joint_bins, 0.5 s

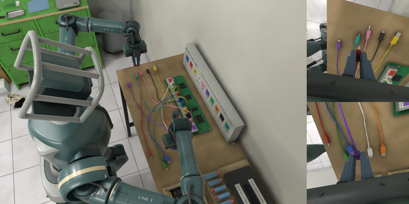R joints 102 39 -104 116 -83 75 -15, 391 -107 111, 0 11 -99, 100 0 0, 12. L joints 106 84 -107 110 -83 86 -64, 376 398 111, -1 -11 -99, 100 0 -1, 10. Torso joints 342. Base. Camera 155 -513 1112, 19 53 -82, 94 -33 0

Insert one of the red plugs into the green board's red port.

97 133 152 82 155 85 67 0 117 89 121 60 206 97 83 0 128 128 128 128
